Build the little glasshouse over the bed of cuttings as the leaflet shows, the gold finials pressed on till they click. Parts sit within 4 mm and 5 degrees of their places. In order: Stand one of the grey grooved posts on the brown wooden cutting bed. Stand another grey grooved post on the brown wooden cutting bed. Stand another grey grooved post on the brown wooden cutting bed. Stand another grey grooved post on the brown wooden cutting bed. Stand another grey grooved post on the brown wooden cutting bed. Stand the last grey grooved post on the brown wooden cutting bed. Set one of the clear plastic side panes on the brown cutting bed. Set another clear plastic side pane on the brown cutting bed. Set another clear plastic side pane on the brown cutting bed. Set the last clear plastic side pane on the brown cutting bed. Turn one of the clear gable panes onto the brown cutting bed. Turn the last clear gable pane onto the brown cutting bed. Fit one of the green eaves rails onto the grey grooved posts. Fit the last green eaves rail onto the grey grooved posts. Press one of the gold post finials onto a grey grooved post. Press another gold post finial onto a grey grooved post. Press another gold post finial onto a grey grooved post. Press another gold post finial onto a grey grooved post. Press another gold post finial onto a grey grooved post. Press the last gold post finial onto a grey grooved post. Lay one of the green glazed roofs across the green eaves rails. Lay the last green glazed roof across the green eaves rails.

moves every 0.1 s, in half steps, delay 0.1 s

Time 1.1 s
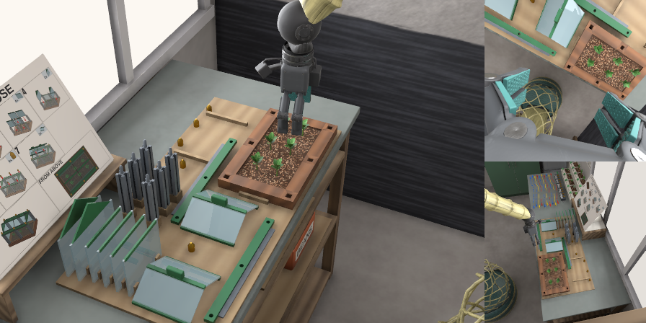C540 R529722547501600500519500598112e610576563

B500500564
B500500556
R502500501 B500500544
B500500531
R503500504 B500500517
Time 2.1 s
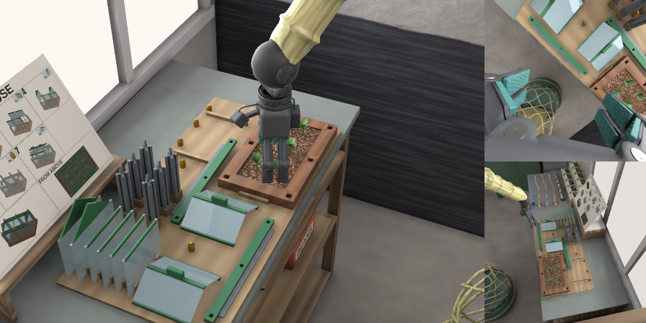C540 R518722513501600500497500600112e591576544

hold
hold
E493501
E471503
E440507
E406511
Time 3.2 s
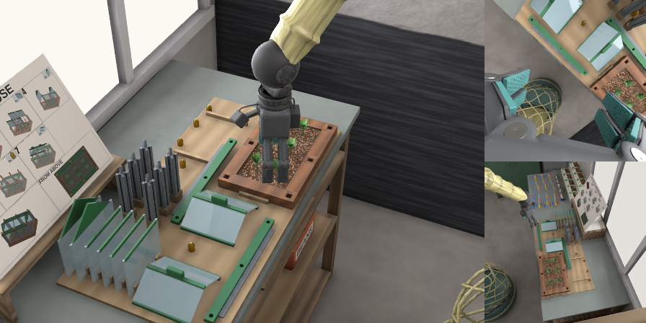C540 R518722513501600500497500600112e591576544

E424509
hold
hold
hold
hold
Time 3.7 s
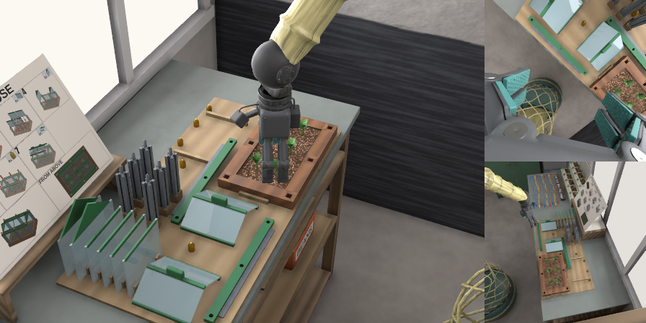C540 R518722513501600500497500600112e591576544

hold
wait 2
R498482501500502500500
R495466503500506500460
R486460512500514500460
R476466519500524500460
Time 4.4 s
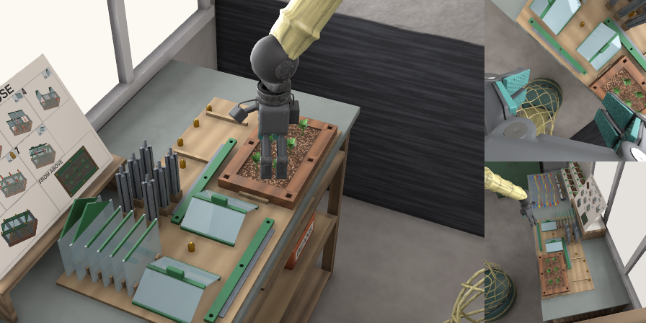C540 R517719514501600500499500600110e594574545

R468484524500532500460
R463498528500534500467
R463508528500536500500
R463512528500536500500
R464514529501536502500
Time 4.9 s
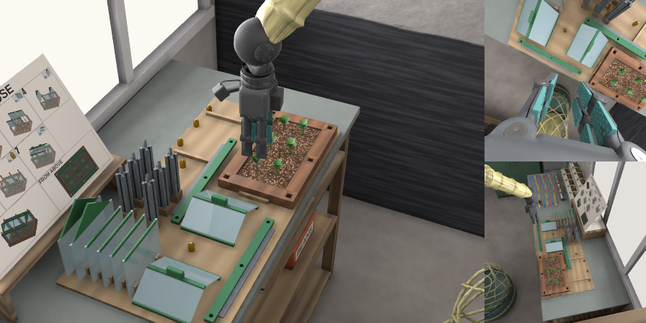C540 R509715520501600499527500596038e593575542

R464512529501536502500
R466512528500538500500
R463512528501536502500
R463514528501536502500
R464514529500536500500
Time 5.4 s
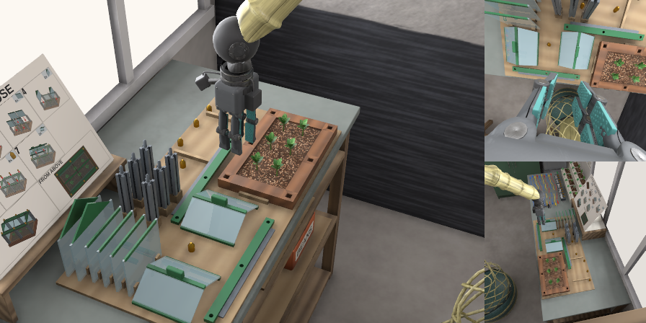C540 R499719528501600500559500581038e585579537

R466512528500536500500e472518490
R464514529501536502500e473518489
R463512528501536502500
R465514526500536500500
R463512528501536502500
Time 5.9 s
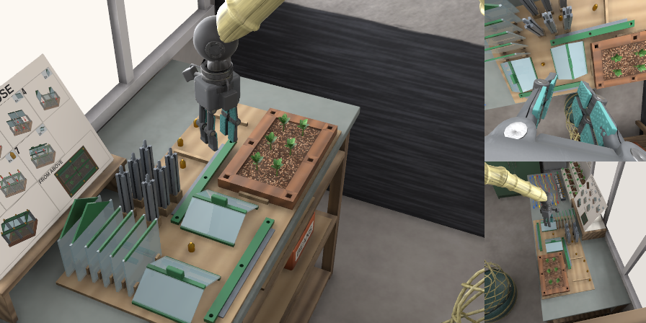C540 R489723536501600500583500556038e577584534

R464514529501538502500
R464512529500538500500
R465512526500536500500
R464514529501536502500
R464514529501536502500
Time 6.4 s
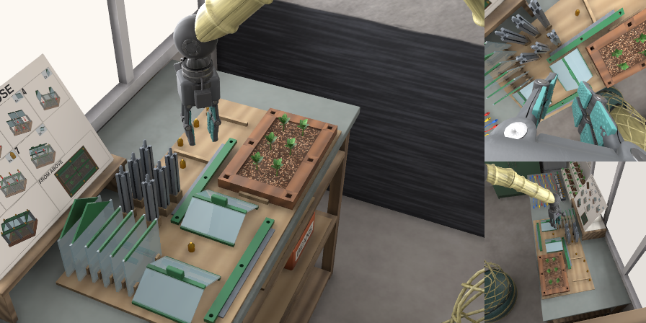C540 R479726544501600500597499524038e569590530

R465512526501536502500
R466512528500536500500
R465514526500536500500
R463516530501536502500
R464520529501536502500
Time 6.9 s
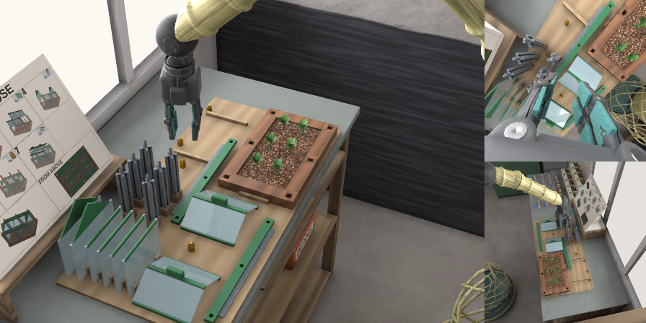C540 R469730552501600500599499489038e561598527

R465526526501536502500
R468542524500532500500
R475556520500526500500
R485554513501516502500
R495542503
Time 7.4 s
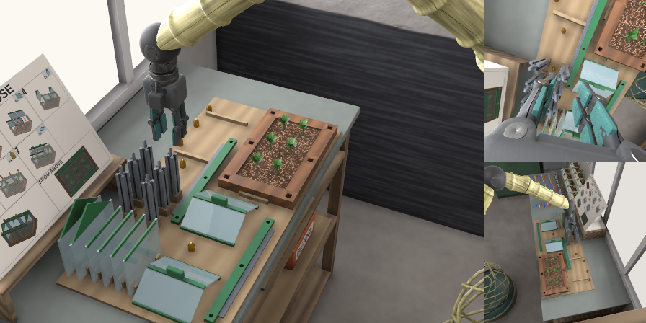C540 R460740559502600500591499459038e551610526

R502522499
hold
hold
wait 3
R501498497
hold
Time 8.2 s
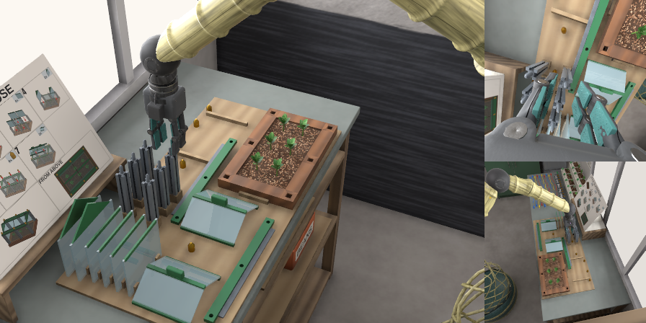C540 R460746560501600501590500457038e548613526

hold
hold
R499510503497500499500
R502524506
R502544506499502498500
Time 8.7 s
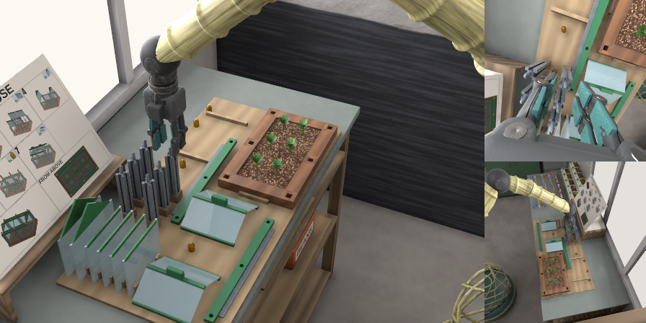C540 R460747560501600500590499457038e548614527

R501554502
R502550499
R502538499
R501526502
R502518499
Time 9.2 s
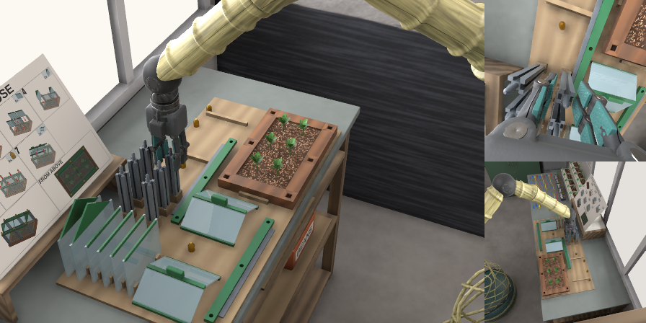C540 R460759560502600499590498457038e543621528

hold
hold
R500498500500500500463
hold
hold
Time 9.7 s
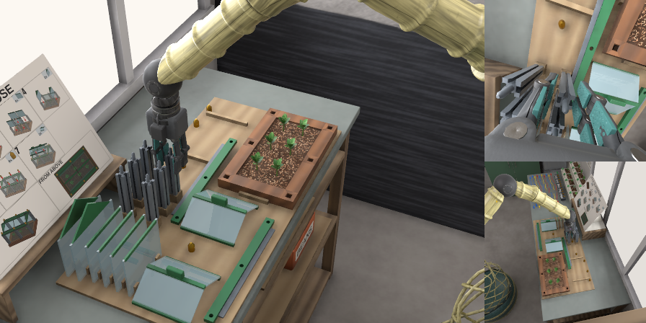C540 R460761560502600499590498457029e542622529

hold
hold
hold
R500484500
R500464500
R503440501
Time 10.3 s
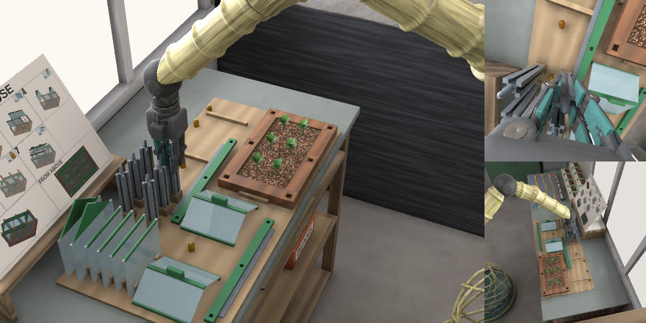C540 R460760560502600499590498457021e543621529

R509424503e531454503
R527424515
R551436533
R573456547
R587470552
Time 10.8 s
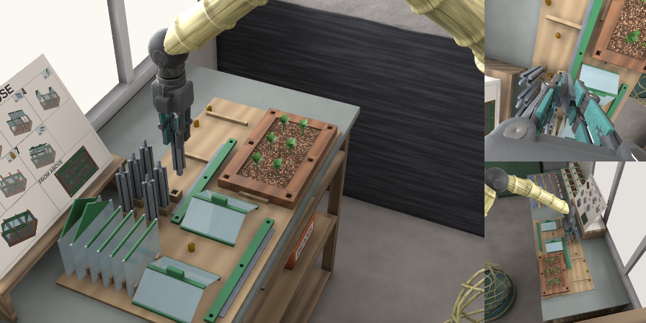C540 R466742564501600499590499457021e552608530

R592482556
R593490558
R593494558
R594494560
R594492560
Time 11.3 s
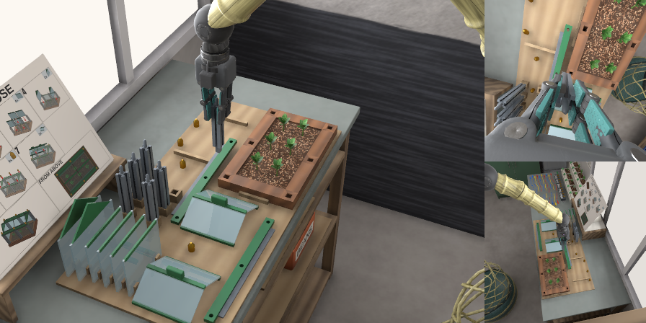C540 R490738579501600499590499457021e565595540

R593492558
R593492558502500499500
R593492558
R593492558e549470544
R594492557e550474546
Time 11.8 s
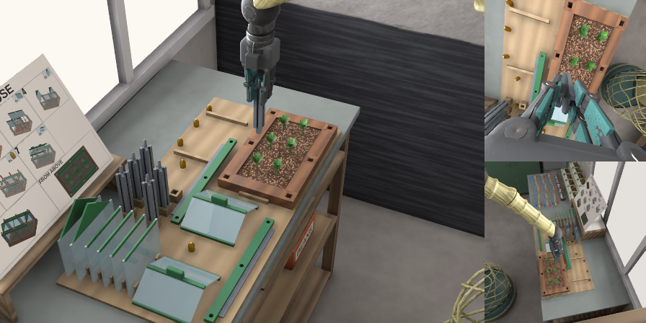C540 R516736595501600499590499457021e578585551

R593492558e550476541
R593494558502500499500e549480539
R593500558e547484541
R593506558e544490543
R590518557e537496550
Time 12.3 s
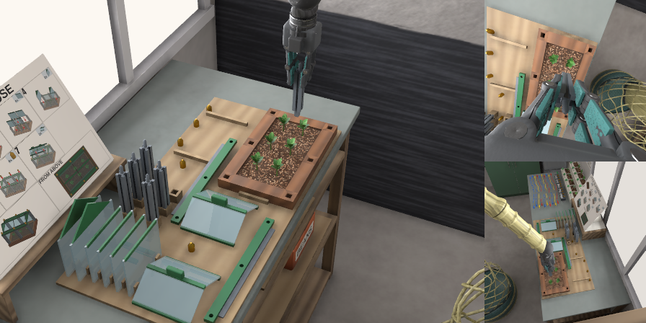C540 R541735610501600499590499457021e592579564

R585530554e526504555
R568548543e507516556
R547560531e489528556
R526556516e478530542
R509544506e476526529
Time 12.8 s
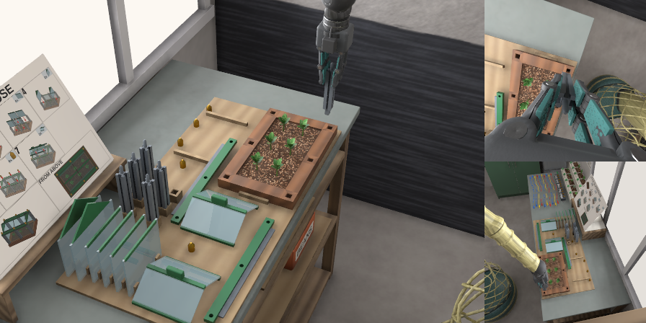C540 R561746622501600498590499457021e598581580

R502522499e485514513
R501506497e496504505
Re501500502
hold
hold
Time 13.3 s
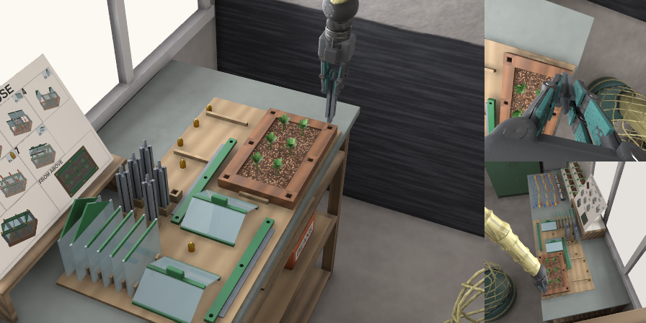C540 R562752623501600499590499457021e595585584

R500502493
R503502486
hold
hold
R500500500499500498500
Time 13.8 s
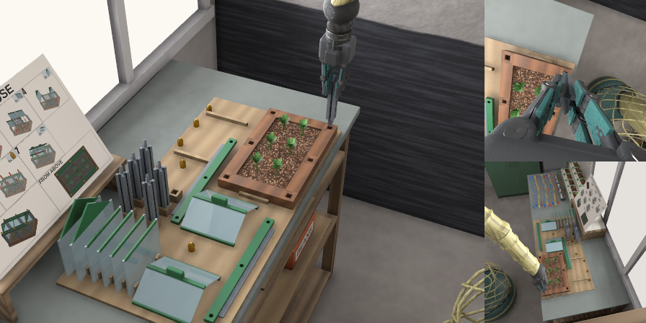C540 R562752622501600499590499457021e594585584

hold
hold
hold
R501502497
R499506498499500503500
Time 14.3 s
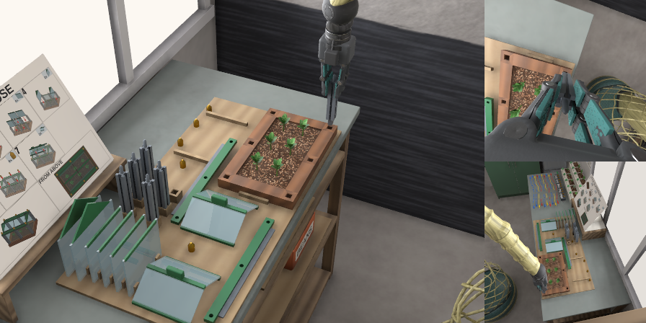C540 R562752622502600499590498457021e594585584

R500508500
R500508500
R500508500
R499508498
R501508497
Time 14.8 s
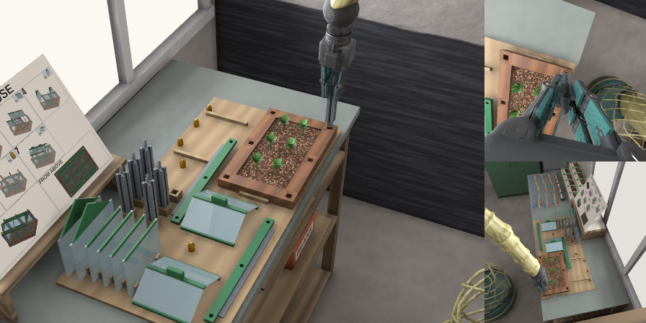C540 R562755622501600498590499457021e594586586

R502508499
R500508500
R500510500
R500510500
R499508498
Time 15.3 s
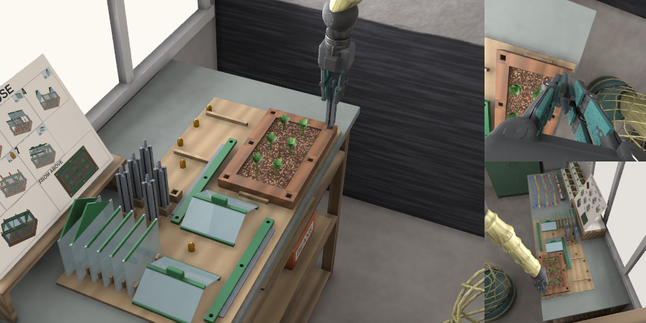C540 R562757622501600498590498457021e592588588

R499508498
R500508500
R500508500
R500508500
hold
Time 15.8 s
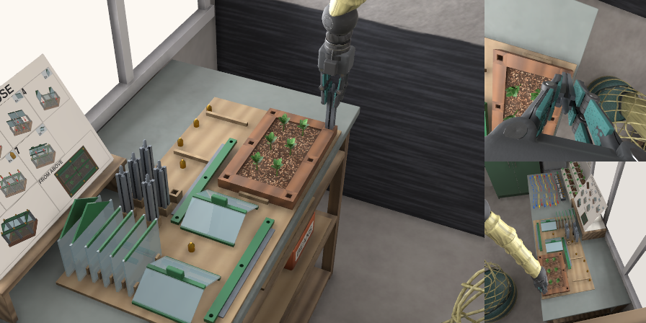C540 R562760622501600498590498457021e591590589

hold
hold
hold
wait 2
R499498498
hold
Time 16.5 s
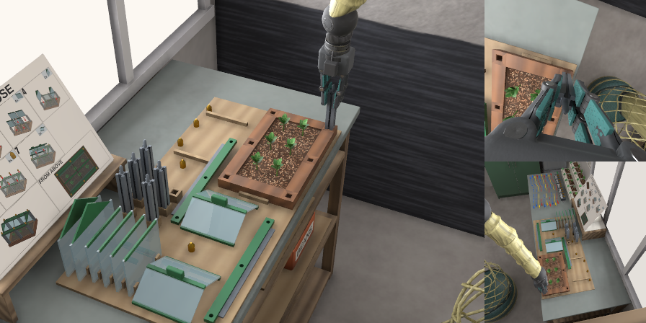C540 R562760622501600498590498457021e590590589

R499500498500500500515
hold
hold
hold
hold
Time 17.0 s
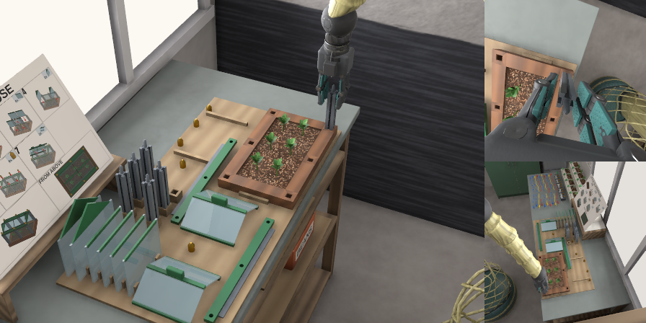C540 R562760621501600498590498457036e590590589

hold
R502480499
R502458499
R502430499
R498412497
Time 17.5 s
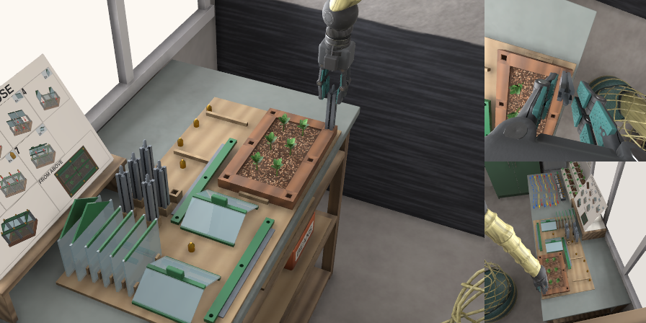C540 R562755622501600498590498457036e592587587

R484412491
R467424484
R439446471
R415466461e475498452
R404484454e459508460
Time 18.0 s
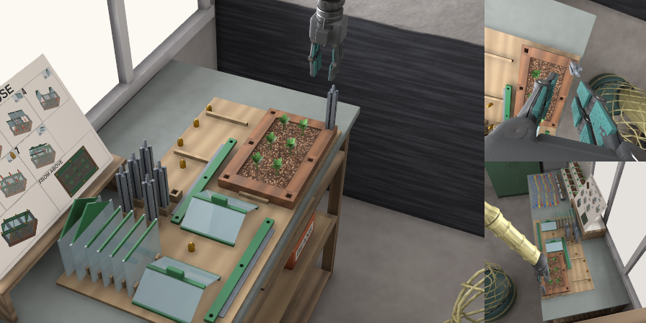C540 R553735617501600498590498457036e599577570

R404494454e450516462
R401498454
R400500452
R400500452
R401502454499498503500
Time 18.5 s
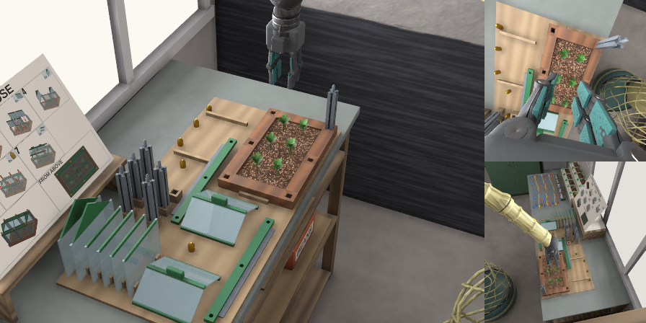C540 R526733605502600499590498457036e585581558

R401502454
R402502453
R401500454
R401500454e453534474
R402500455e454536475
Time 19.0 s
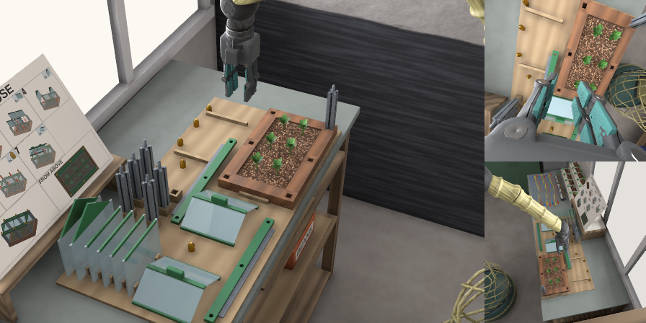C540 R499733593501600499591498458036e571590547

R402500455e455538473
R402500453e454542471
R401502451e455544473
R401502454
R402502455
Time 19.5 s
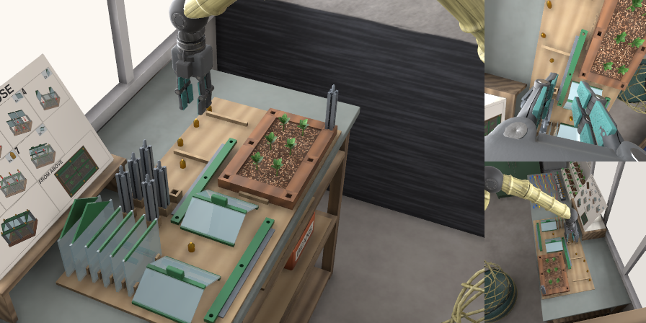C540 R472733580502600499591498458036e558601539

R404506454
R406514455
R416530463
R434546470500498500500
R462550483
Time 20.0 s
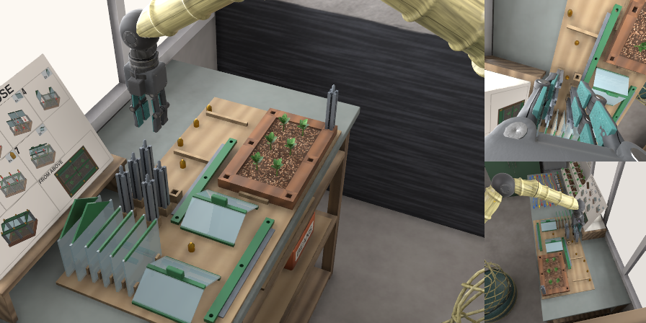C540 R447738569502600499591498458036e545617533

R484542494
R499522498
R502506499
hold
hold
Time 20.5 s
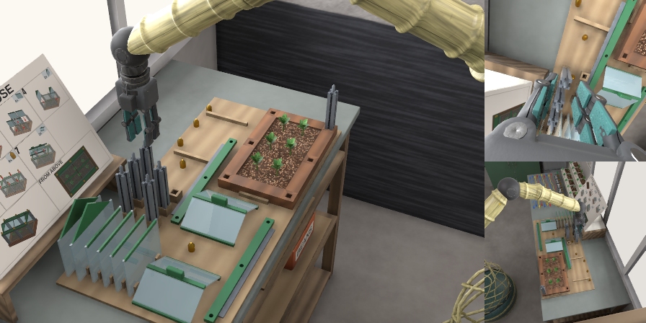C540 R444745567502600499591498458036e540625533

hold
hold
R501498502
hold
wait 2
R503512501501502502500
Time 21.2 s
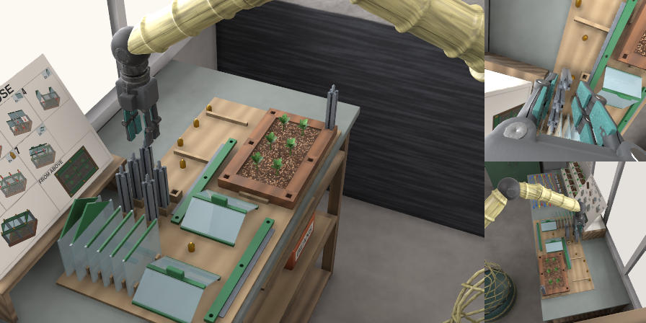C540 R444745568502600499591498458036e540625533

R503526501
R503544501
R501554502
R500552500
R500538500
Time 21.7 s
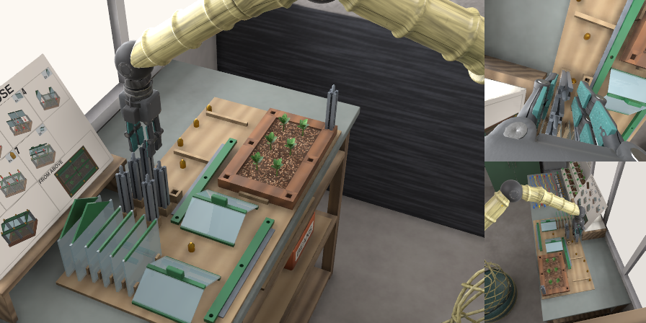C540 R444755568501600500590499457036e538629534

R502526499
R502516499
R500508500
hold
hold
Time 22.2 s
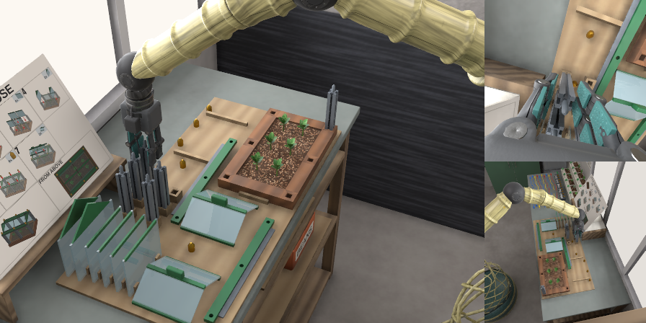C540 R444761568501600500590499457036e536633534

R502498499500500500464
hold
hold
hold
hold
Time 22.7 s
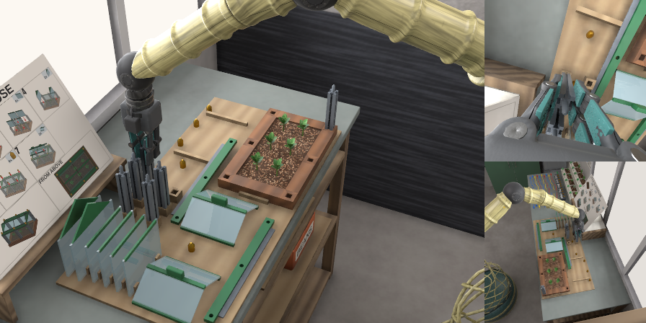C540 R444761568501600500590499457021e536633534

hold
R500484500
R500466500
R503442501
R508428504
R522428519
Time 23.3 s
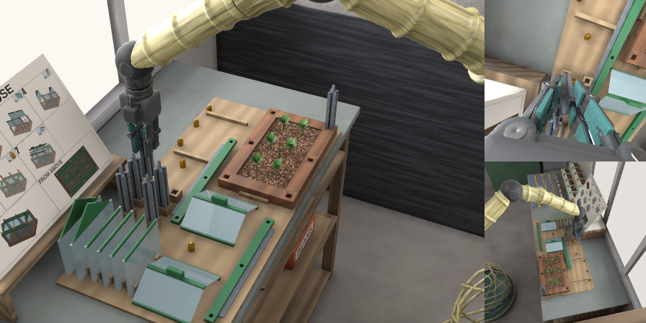C540 R445752568501600500590499457021e538629534

R540440538
R560458556
R572474567
R578486572
R580494571
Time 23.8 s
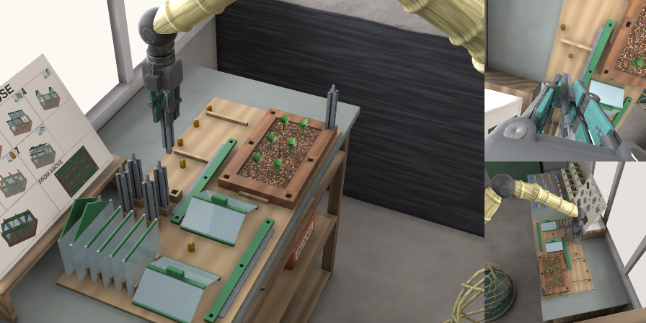C540 R459740581500600499591499457021e547614539

R580498571
R578496572
R578496572
R580496571
R580496571
